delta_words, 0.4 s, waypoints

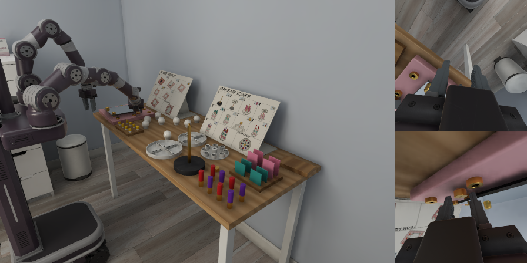R -397 545 1615, -8 71 70, -99 -1 -11, 32. L -659 490 1477, 0 100 -1, -94 0 33, 42. Base. Camera 600, 0 40 92, 100 -1 0

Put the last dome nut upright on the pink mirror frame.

R down 7 L right 0 B500500500
